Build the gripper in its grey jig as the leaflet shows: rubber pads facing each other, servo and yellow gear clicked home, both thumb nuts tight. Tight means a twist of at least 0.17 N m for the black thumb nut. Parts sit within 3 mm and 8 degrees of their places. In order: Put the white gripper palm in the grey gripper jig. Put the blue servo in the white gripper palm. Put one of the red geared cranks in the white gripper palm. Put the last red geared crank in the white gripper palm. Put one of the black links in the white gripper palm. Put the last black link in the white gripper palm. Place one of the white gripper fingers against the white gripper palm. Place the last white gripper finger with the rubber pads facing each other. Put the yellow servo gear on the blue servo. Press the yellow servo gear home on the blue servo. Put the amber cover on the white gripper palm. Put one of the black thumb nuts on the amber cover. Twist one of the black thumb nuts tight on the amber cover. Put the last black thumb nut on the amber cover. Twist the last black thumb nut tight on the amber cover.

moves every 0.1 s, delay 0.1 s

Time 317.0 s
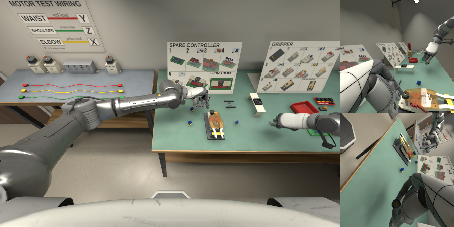C555 R630657336527587542405517526010t517531622i518568624m507548570r489546562e652560239 L548648359553580471421533448000t523452587i519449634m507453580r489457571e426600320 E500555

R439489501496468489500t500506498m500500498 L513500500495507499500
R437491502494467491500t500506498 L506499499497504499500
R437494502491467492500t500506498r500500499
R438496503488467493500t500506499
R439497503485468495500t500505499
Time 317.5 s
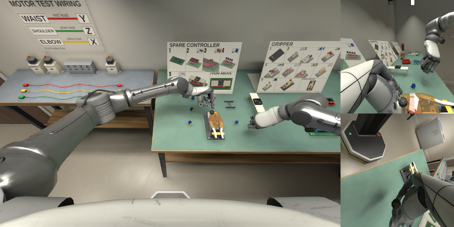C555 R601653338517586547409533474010t517532622i518568624m507548568r489547561e650568251 L553648360551577462418531453000t523452587i519449634m507453580r489457571e433601321 E500555

R440496504482468496500t500505499
R443495505480469497500t500506499
R446493506477471499500t500506499
R451493505476473499500t500506499
R457494504478477499500t500506498
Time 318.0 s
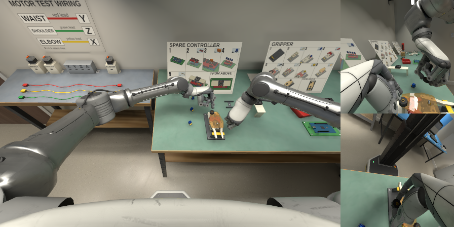C555 R569652339501598520446517418010t517532622i518568624m507548568r489546560e630584290 L553648359551577462418531453000t523452587i519449634m507453580r489457571e433601320 E500555

R467497503482483499500t500506498
R481505501489491500500t500506498
R492509499495496500500t500506499
R498506498t500505499i501495498
Rt499503499i500497499m500500501r500500501
